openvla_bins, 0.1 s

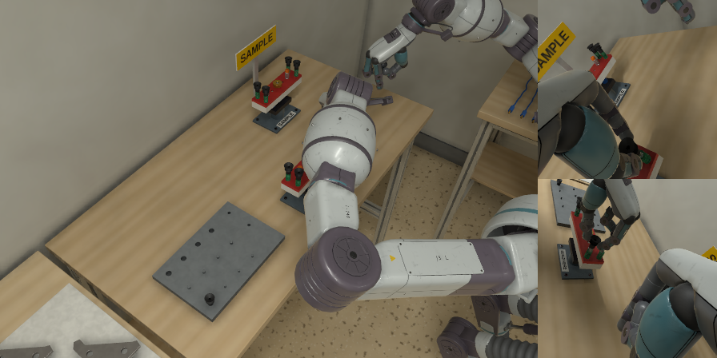R 317 -273 1422, 0 67 75, -97 18 -16, 0, tips 29 54 100, 26 60 154, 9 55 93. L 173 -126 1356, 0 68 74, 23 72 -66, 7, tips 22 -38 153, 24 -76 155, 9 -56 78. Camera 1123, 0 -66 -75

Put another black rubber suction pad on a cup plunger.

128 128 128 128 128 128 0 128 128 128 128 128 128 128 128 128 128 128 128 128 127 129 0 128 128 128 128 128 128 128 128 128
